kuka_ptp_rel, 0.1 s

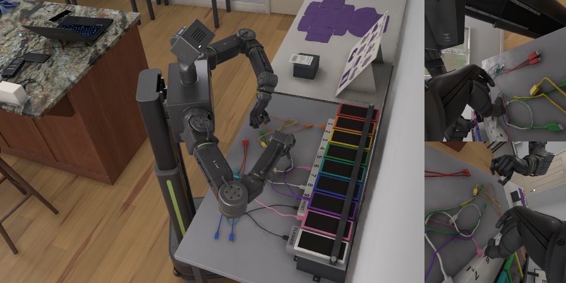R joints 65 75 -70 132 91 -51 -43, 407 -175 140, 34 0 -94, -1 100 0, 16, tips 14 19 91, 14 59 91, 5 37 62, -8 34 55, -18 33 50. L joints 80 47 -93 129 110 -47 -95, 326 7 120, 27 -49 -83, 87 49 0, 16, tips 14 -19 91, 14 -59 92, 5 -37 62, -8 -34 55, -18 -33 50. Torso joints 742. Base. Camera 199 -1282 1370, -5 70 -71, 99 -4 -11

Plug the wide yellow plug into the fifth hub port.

R: GRIP(16.1)
L: PTP_REL {A1 -1.26, A2 -0.17, A3 -0.68, A4 -0.59, A5 -1.09, A6 0.58, A7 -0.81}
L: GRIP(15.7)
